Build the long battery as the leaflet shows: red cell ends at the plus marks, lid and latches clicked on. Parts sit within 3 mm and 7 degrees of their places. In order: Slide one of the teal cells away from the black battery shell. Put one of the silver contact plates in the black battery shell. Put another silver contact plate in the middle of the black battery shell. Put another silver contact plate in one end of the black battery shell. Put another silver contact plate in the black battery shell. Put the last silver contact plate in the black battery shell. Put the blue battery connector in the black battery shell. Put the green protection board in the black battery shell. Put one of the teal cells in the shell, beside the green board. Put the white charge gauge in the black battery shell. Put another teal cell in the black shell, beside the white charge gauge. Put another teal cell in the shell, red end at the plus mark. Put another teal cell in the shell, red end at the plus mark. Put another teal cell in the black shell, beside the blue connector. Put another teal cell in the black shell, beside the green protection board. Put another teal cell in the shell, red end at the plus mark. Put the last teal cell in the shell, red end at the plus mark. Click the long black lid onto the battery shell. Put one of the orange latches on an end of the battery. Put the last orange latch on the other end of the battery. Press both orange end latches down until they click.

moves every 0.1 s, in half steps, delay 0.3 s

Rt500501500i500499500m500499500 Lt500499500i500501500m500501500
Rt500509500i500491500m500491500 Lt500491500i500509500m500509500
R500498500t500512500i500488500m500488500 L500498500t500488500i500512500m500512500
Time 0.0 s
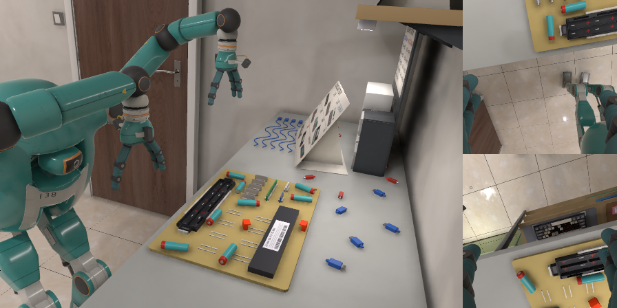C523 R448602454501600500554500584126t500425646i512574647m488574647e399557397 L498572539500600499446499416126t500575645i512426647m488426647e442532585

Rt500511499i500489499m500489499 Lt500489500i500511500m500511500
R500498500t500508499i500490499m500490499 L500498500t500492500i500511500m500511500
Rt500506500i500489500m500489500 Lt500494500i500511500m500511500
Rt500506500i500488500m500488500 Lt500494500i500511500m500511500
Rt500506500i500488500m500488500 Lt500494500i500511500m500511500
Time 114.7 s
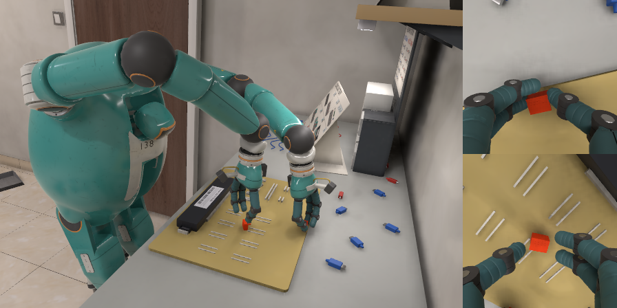C523 R517623449500600505457496590033t500475645i512525647m488525647e466525408 L557631451522598498439512422012t500516645i512493644m488482647e509561517

R498508501
R496518501501498502500
R496528501
R500530500
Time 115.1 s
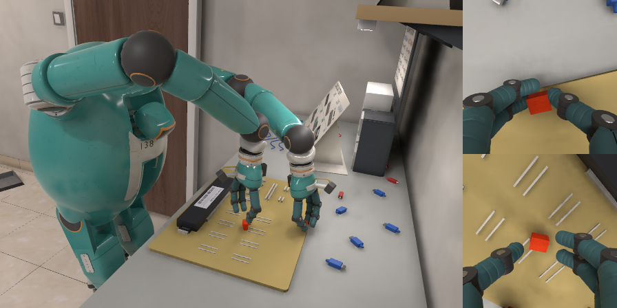C523 R517623449500600505457496590034t500474645i512525647m488525647e466525408 L557631451522598498438512422012t500516645i512492644m488482647e509561517

R500526500t500508500i500494499m500491499
R500516500t500511500m500489499
R500508500i500494500m500494500
R500504500i500495500m500495500
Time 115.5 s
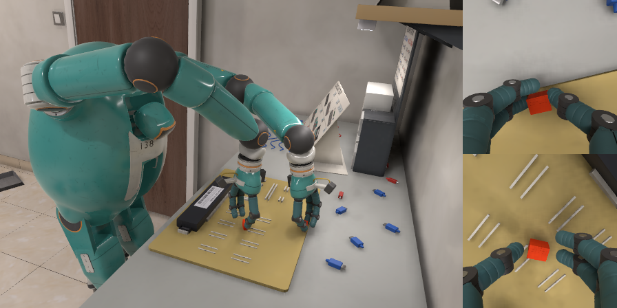C523 R517628449499600505456495590034t500474645i512525647m488525647e468529409 L557631451522598498438512422012t500516645i512492644m488482647e509561517

Rt500499500i500495500m500500499 L500496500
Rt500503499i500498499m500497499 L500486500
R498496501t500510496i500495498m500492497 L499474503
R500486500t500516493i500492496m500488496 L498464505
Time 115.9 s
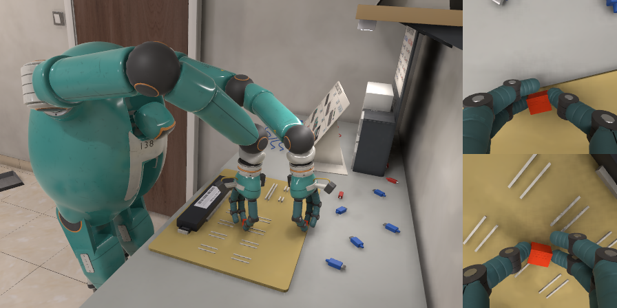C523 R517630449499600505456495590019t500482646i512517647m488518647e468529409 L557631451522598498438512422012t500516646i512492644m488482647e509560517

R498474501t500516493i500491496m500486495 L488464515500492500500
R496466499t500514495i500494498m500485495 L475474526500478500500
R486464497500492500500t500512495m500483494e485468495 L459482547500462500500
R472470493500474500500t500511496m500482494e480470486 L442486570501448502500
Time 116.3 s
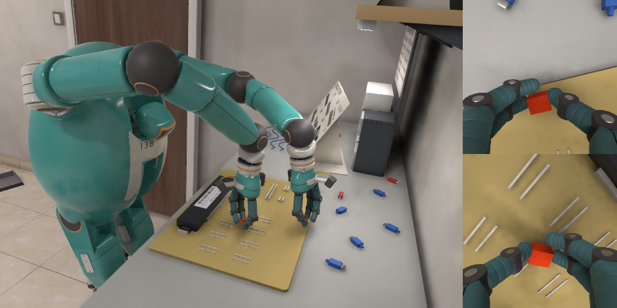C523 R517628450499600505456495590012t500486644i512511644m488520647e467528408 L557625452522598498439512422012t500516646i512492644m488482647e512556521

R452476490500454500500 L432490584501440502500
R429484485500436500500 L427494588501436502500
R413492482500426500500 L427496586501436502500
R408500480501424502500t500510496i500501501 L429500585501436502500
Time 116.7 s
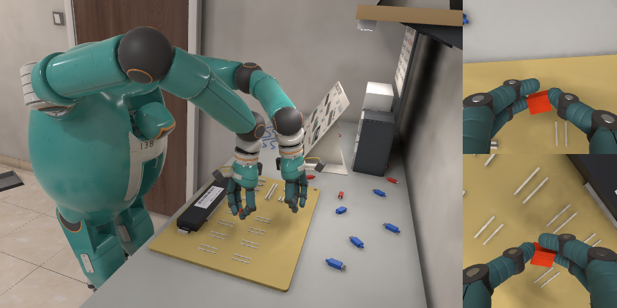C523 R512621448499600504444496583010t500487644i512506642m488520647e463522405 L547621464522597504466512407012t500516646i512492644m488482647e518551536

R412504481499426503500t500509496m500483494 L429502587501436502500
R419510482498432501500i500501500 L429504587501436504500
R433516486500444500500t500508496i500501500m500484494 L429506587501436504500
R452520490501458502500t500508497e486502486 L429508587501436504500
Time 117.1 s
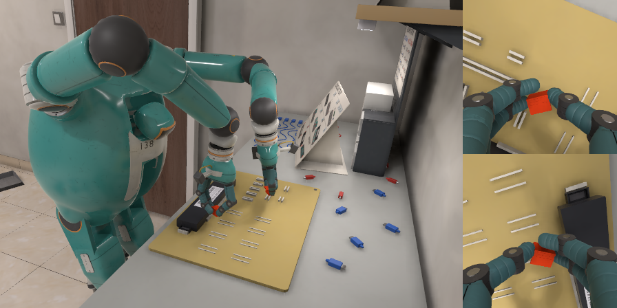C523 R494620444497600503410496542010t500487644i512507643m488520647e454519396 L531621483519597513512511401012t500516646i512492644m488482647e521549551

R471516496501476502500 L431510585503438501500
Rt500511496i500499500m500483494 L435514579503440501500
R497502499500498500500 L447514566501450502500e494504549
Rt500512495m500482494 L464514547501466502500
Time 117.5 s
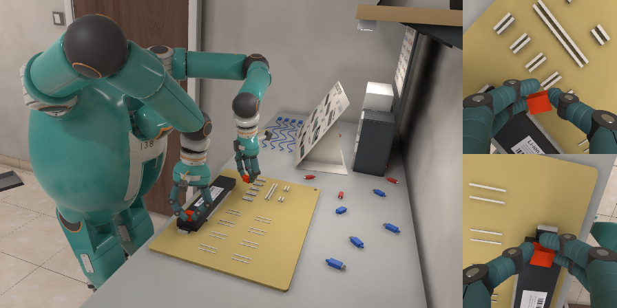C523 R481623442496600500400496505011t500486645i512508643m488520647e450519392 L516622502510598520556511418012t500516646i512492644m488482647e521550565

R500500500 L478512527501480502500
Rt500511496m500483494
L498502501501498502500
Rt500509496i500501500m500485495
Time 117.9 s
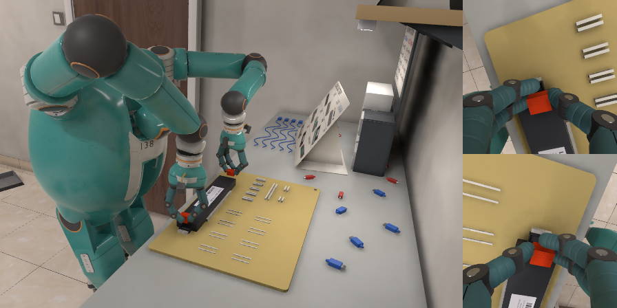C523 R480624441497600500400497503010t500486645i512507643m488520647e450519392 L506624514504597522578511439012t500516646i512492644m488482647e520551573

Rt500509497m500486496
R502500499501498504500t500508497i500502501 L502500499502502499500
R508500497505494509500t500507497m500484495 L504504499503506501500
R508504497506492511500m500485495 L503508497501508502500
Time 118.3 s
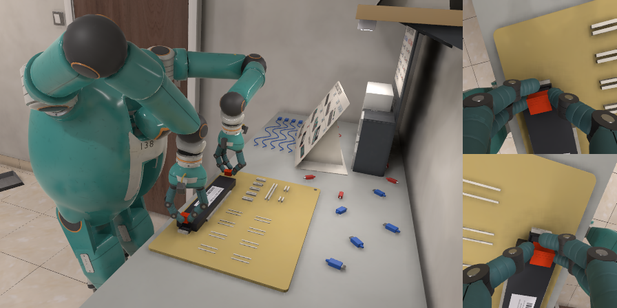C523 R480624441496600500400496503010t500486645i512507643m488520647e450519392 L505625515502597522580511441012t500516646i512492644m488482647e520552573

R506506498m500487496 L501510497
R502508499t500507497i500501500m500487495 L500510500
R498510501 L498512501
R498512501 L500514500
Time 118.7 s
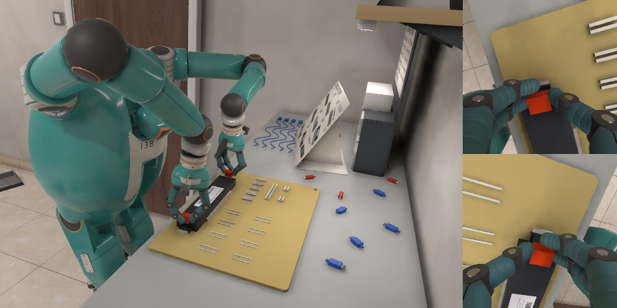C523 R481624441491600503400491499012t500485645i512509644m488520647e451521391 L506626514503597523577513438012t500516646i512492644m488482647e521552573

R500512500t500509497m500486495 L500514500
R502512499t500511496i500499499m500485495 L500510500
R500514500i500498500
R500512500
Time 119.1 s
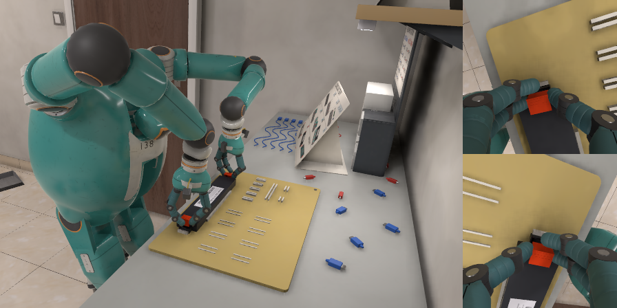C523 R481626441491600503400491499012t500485645i512509644m488519647e452523391 L506629515503597523577512438012t500516645i512492644m488482647e520554572

Rt500509497 Lt500493497i500501500m500512496
Rt500508497i500501500m500486495 Lm500513496
Rt500506497
Rt500505498i500502500m500487496 L499502498t500493497
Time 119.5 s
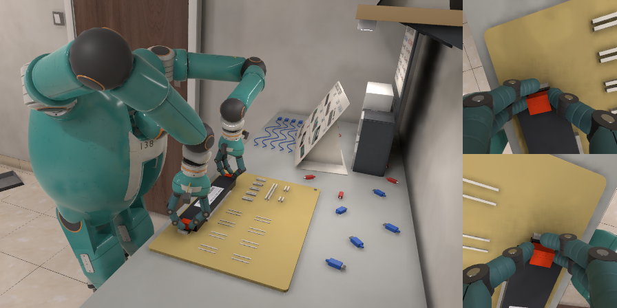C523 R481629441491600503400491499010t500486645i512508644m488520647e452524391 L506629515503597523577512438012t500516645i512492644m488481647e520554573

Rt500503499i500501500m500493498 Lt500496499m500507498
Rt500500501i500499500m500499500 Lt500501500m500501500
Rt500499500i500501500m500501500 Lt500502500i500498500m500499500
Rt500497500i500502500m500502500 Lt500503500i500496500m500498499
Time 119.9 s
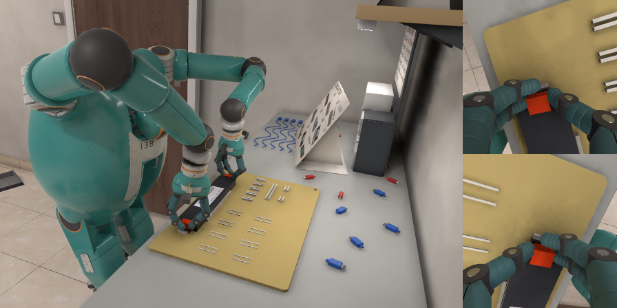C523 R481629441491600503400491499011t500486645i512509644m488520647e452524391 L506629515503597523577512438011t500515645i512493644m488481647e520554573

Rt500495500i500504500m500503499 Lt500505500i500495500m500497499
Rt500490501i500509501m500505499 Lt500508501i500490501m500495499
Rt500488501i500510502 Lt500510502i500490502
Rt500487502i500509502m500501500 Lt500511502i500491502m500499500
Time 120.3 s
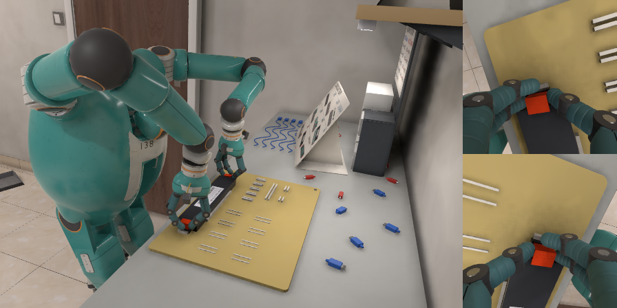C523 R481629441491600503400491499014t500486644i512510644m488523648e452524391 L506630515503597523577512438014t500516644i512490644m488478647e520554573

Rt500488502m500497500 Lt500511502m500502500
Rt500489502i500503501m500496500 Lt500511502i500497501
Rt500489502 Lt500511502
Li500499500
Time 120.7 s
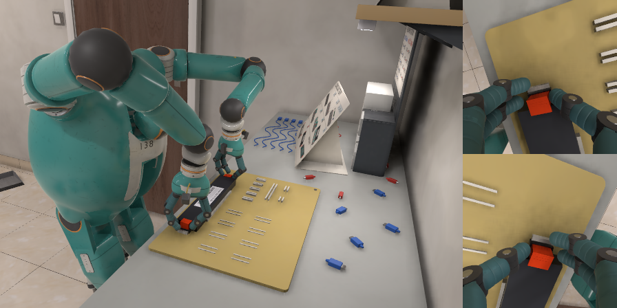C523 R481629440491600503400491500027t500480644i512520646m488527647e452524391 L505629515503597523577513438025t500520644i512480646m488475646e520554573

R506494504t500489502i500501500 L502496493t500510502i500499500
R506484506 L502486493t500510502
R506476506t500490502 L500478494t500509502
R505472507 L498476494498502501500t500507502
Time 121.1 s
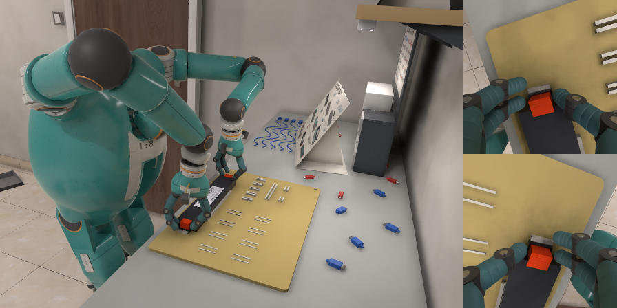C523 R480628440490600503400490500029t500476645i512522646m488523647e452524391 L505629515503597523578513438029t500524645i512478647m488477646e520554573

R489480506499498503500t500503500i500497500m500497500 L489482504493502509500t500496500i500503500m500503500
R470490511496500506500 L478490514479500525500t500493499
R468504512494500506500t500507499 L476502515477498525500t500492499i500502500
R484512508t500506499 L486512509t500497499m500501500
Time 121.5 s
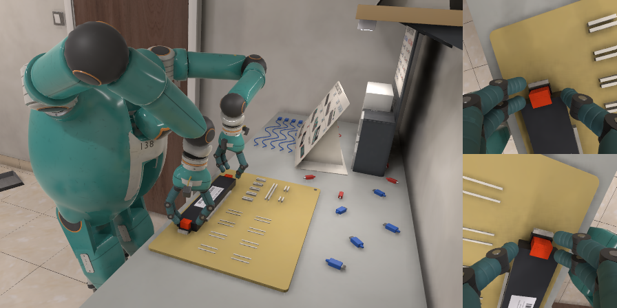C523 R480624441490599503400490499037t500468646i512522646m488523647e450521391 L505625515500598521577513437036t500531647i512478647m488478646e520552575

R496516501t500502499 L496518501498500505500t500494498i500504499m500504499
R499518498t500504499i500497499m500496499e509504507 L500518500t500490497i500508498m500507498
R497520499t500509498i500493498m500492498 L498520501t500488496i500510497m500510497
R493518498t500513497i500489497m500488496 L495518504t500491498
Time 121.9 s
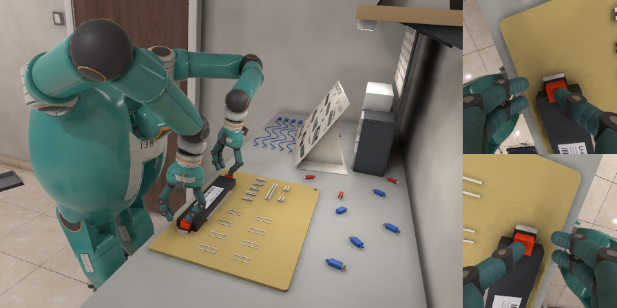C523 R476625443488599500401488500027t500476645i512520646m488520647e452521393 L501626516489599510576515436025t500523645i512480646m488480646e518554584

R490518497t500512497i500490497 L495516504t500507504i500494502m500494502
Rt500494504i500506502m500507502 Lt500514507
R497504499t500487506 L499504503t500518508i500492502
R497496499t500483508 L501498502t500520508
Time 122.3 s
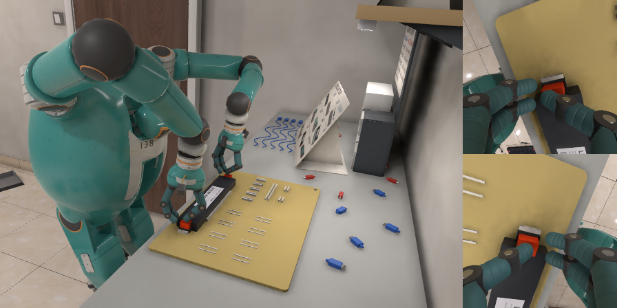C523 R476626443489599500401489499003t500490640i512510644m488510643e453521393 L501628516489599510576515436003t500508639i512488644m488488644e518555583

R500488500t500482507 L502490499t500521507
R504478499t500482506 L504480499t500521506
R504480499t500487503 L502482499t500516504
Rt500500499 Lt500502501
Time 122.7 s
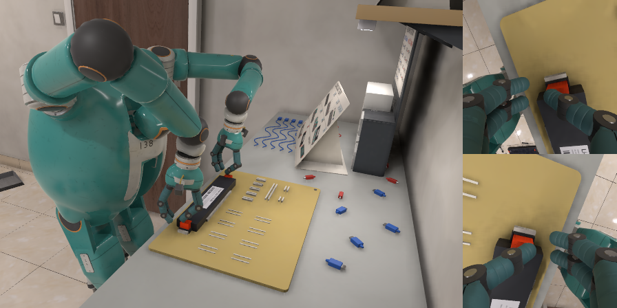C523 R475625443488599500401488500020t500482645i512519646m488519647e452520393 L501626517488599510576516436021t500519645i512480646m488480646e518554584

Rt500507498 Lt500492498
R500500500t500508498 Lt500489497
hold
Lt500496499
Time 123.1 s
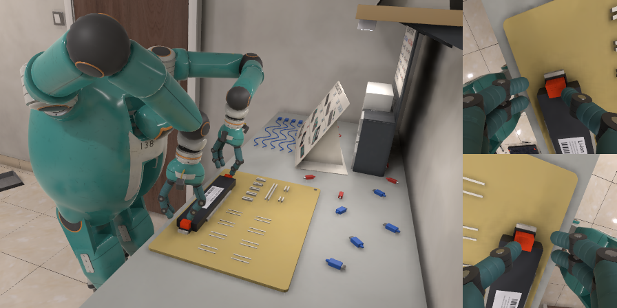C523 R476622443488599500401488500029t500474647i512519646m488520647e451519393 L501623516488599510576516436032t500529648i512480646m488480646e518552584

R499498498
R503480484501500496500 L500506500
R506458470499500492500 L500512500
R509442454500500487500 L500516500
R513440447501500485500 L500520500
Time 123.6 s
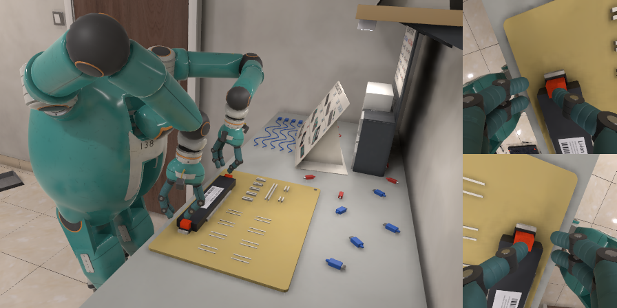C523 R476621443488599500401488499024t500478646i512519646m488520647e449518392 L501623516488599511576516436024t500522646i512480646m488480646e518553584

R509456454500500489500 L500520500
R507478472500500494500 L497524503
R504492488 L497524503
R502498495 L496524506t500505502
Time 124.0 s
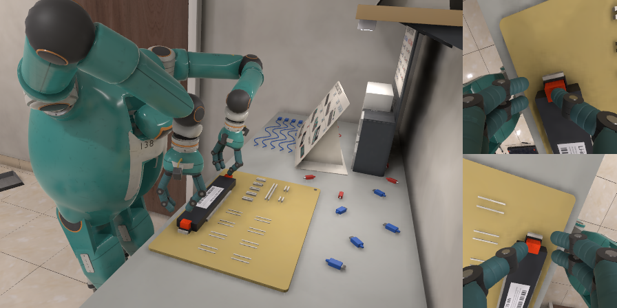C523 R478609432498600500400498500024t500479646i512520646m488520647e434513385 L502626516489599510576515436022t500520645i512480646m488480646e518554584

L494524506t500506503
L492520507t500508504
L492510507t500510505
L492500507t500511506
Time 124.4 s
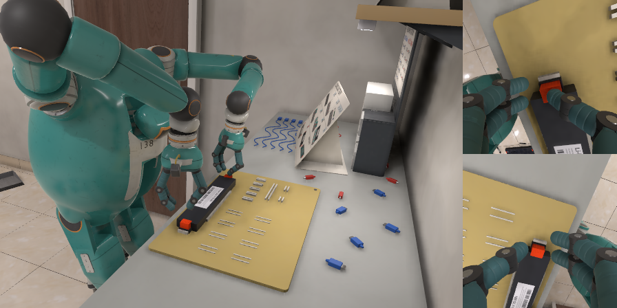C523 R479608430500600500400500500024t500479646i512520646m488520647e433513384 L502627516490599509576514436018t500516642i512480646m488480646e518554584

L494490506t500510505e502486499
L497482503t500509504
L500484500
Lt500497499
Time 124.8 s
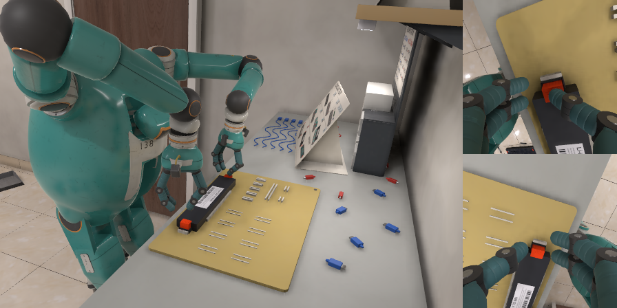C523 R479608430499600500400499500024t500479646i512520646m488520647e433513384 L501626516489599510576515436023t500521645i512480646m488480646e518553584

Lt500494497
hold
hold
hold
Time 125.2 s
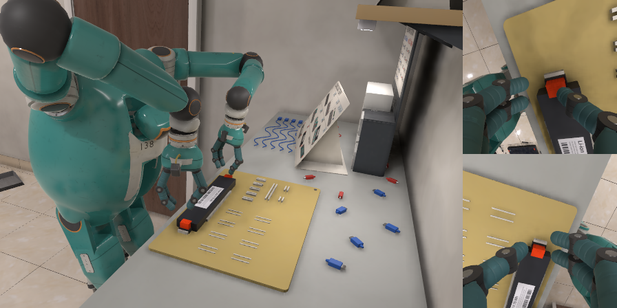C523 R479607430500600500400500500024t500479646i512520646m488520647e432513384 L501623517489599511576516436028t500525648i512480646m488480646e518551584

L500502500
R500502500
L500502500
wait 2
L512478509496500495500
L525454521493500492500
L537436531489500487500
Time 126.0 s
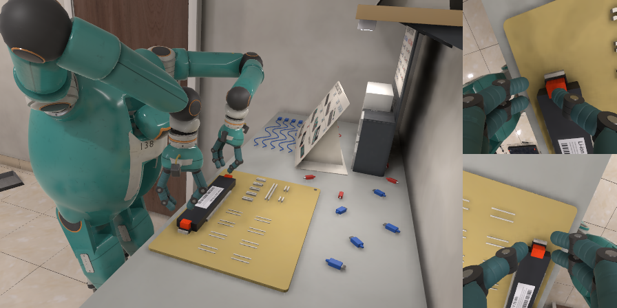C523 R479607430500600500400500500024t500479646i512520646m488520647e433513384 L501624517488599511576516436024t500521645i512480646m488480646e518552584

L543434538488500485500
L536450530490500489500
L524474519494502494500
R502502499 L512490509
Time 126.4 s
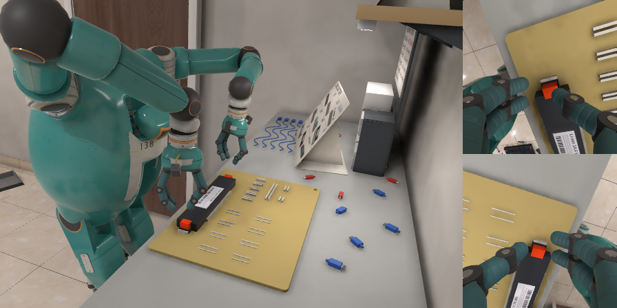C523 R479607430500600500400500500024t500479646i512520646m488520647e433513384 L507613521496600504576506436024t500521645i512480646m488480646e513543595

L503498503499500498500
hold
hold
hold
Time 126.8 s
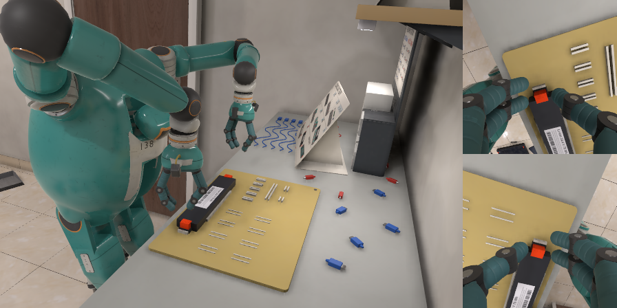C523 R479608430500600500400500500024t500479646i512520646m488520647e433513384 L512608525500600500576500435024t500521645i512480646m488480646e510541600

hold
hold
hold
hold
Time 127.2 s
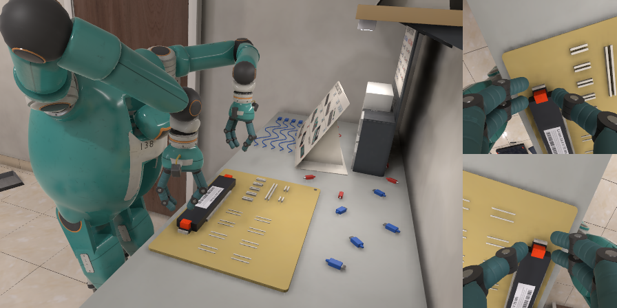C523 R479608430500600500400500500024t500479646i512520646m488520647e433513384 L512608525500600500576500435024t500521645i512480646m488480646e510541600

hold
hold
hold
hold
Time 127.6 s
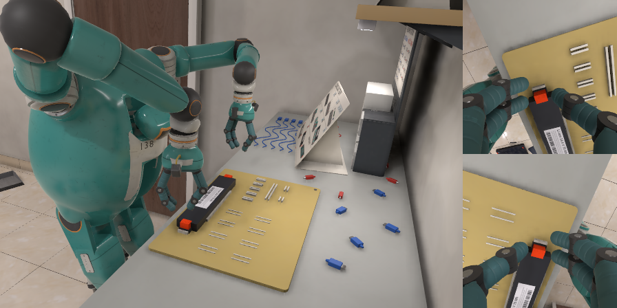C523 R479608430500600500400500500024t500479646i512520646m488520647e433513384 L512608525500600500576500435024t500521645i512480646m488480646e510541600

hold
hold
hold
hold
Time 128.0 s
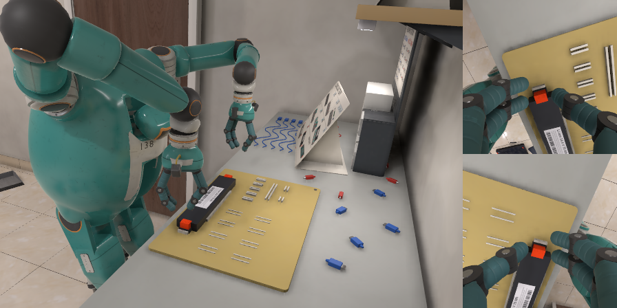C523 R479608430500600500400500500024t500479646i512520646m488520647e433513384 L512608525500600500576500435024t500521645i512480646m488480646e510541600

done
